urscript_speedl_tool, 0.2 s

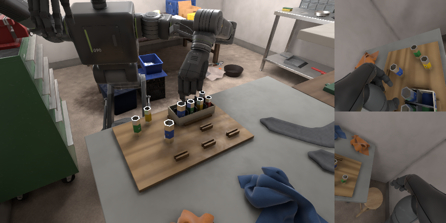R -285 130 555, 0 100 0, 8 0 -100, 96, tips 15 -12 123, 21 106 124, 4 106 125, -13 107 122, -28 104 102. L 57 331 512, 0 100 1, 45 -1 89, 16, tips 15 -25 124, 16 -69 126, 6 -43 74, -10 -41 65, -22 -39 59. Camera 467, -1 61 79, 100 2 0

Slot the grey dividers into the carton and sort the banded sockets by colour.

speedl(in_tool([0.000, 0.000, 0.000, 0.00, 0.00, 0.00]), a=5) # right
rq_move(0) # right
set_thumb([0.000, 0.000, 0.000]) # right
set_index([0.000, 0.000, 0.000]) # right
set_middle([0.000, 0.000, 0.000]) # right
set_ring([0.000, 0.000, 0.000]) # right
set_little([0.000, 0.000, 0.000]) # right
speedl(in_tool([0.039, -0.227, 0.012, 0.01, -0.01, -0.16]), a=5) # left
rq_move(213) # left
set_thumb([0.000, 0.000, 0.000]) # left
set_index([0.000, 0.000, 0.000]) # left
set_middle([0.000, 0.000, 0.000]) # left
set_ring([0.000, 0.000, 0.000]) # left
set_little([0.001, 0.000, 0.005]) # left
